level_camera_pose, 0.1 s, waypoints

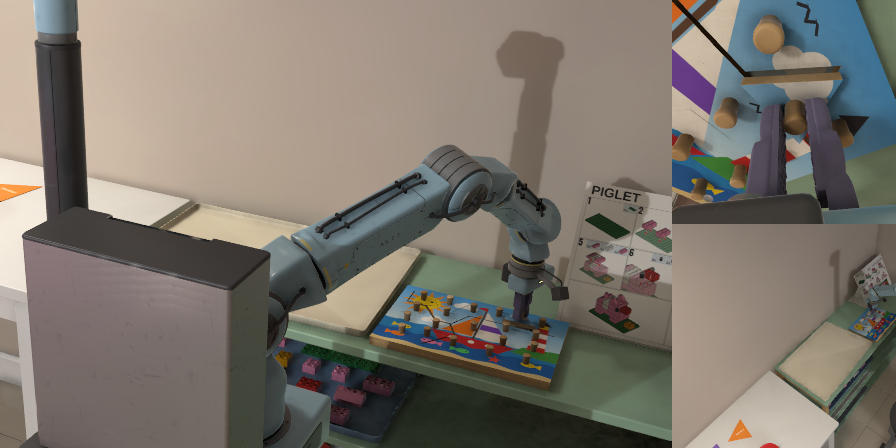R 415 811 1516, 0 100 -1, 70 0 72, 13. Base. Camera 859, 3 39 92, 100 -7 0
R604703629500600499570500572013 B500500500

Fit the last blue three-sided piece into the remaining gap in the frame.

R603705629500600499570500572010
